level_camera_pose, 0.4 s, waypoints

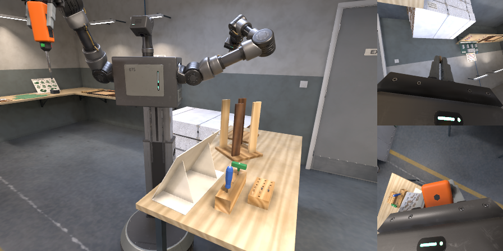R -442 -99 681, 6 90 -43, -99 0 -14, 42. L 289 -38 1511, 1 57 82, -89 -37 26, 6. Base. Camera 636, 0 30 95, 100 -1 0
R389475420506590457401500486042 L572491628501557582411463526006 B500500500

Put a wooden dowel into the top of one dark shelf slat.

R390475420506590457401500486032 L582527611506588548422474557000
